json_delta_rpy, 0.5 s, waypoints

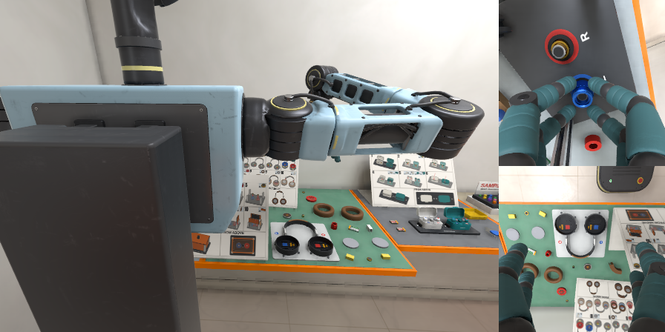R 332 -360 380, 0 0 -100, 0 100 0, 112, tips 19 -66 131, 19 66 131, -19 66 131, -19 -66 131. L 385 346 44, 1 5 -100, -90 43 2, 12, tips 18 14 131, 19 -14 132, -19 -15 131, -19 14 131. Base. Camera -338 -184 590, 94 3 -35, 3 -100 0

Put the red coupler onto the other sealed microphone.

{"right": {"position": {"x": -0.4, "y": -0.1, "z": 0.0}, "index": {"index_x": 0.0, "index_y": -0.1, "index_z": 0.0}}, "left": {"position": {"x": -0.3, "y": 0.0, "z": 210.1}, "rotation": {"roll": 0.0, "pitch": 0.1, "yaw": 0.1}, "thumb": {"thumb_x": 0.2, "thumb_y": 0.2, "thumb_z": 0.1}, "index": {"index_x": 0.0, "index_y": -0.1, "index_z": 0.0}, "middle": {"middle_x": 0.0, "middle_y": -0.1, "middle_z": -0.2}, "ring": {"ring_x": 0.0, "ring_y": 0.4, "ring_z": 0.2}}}
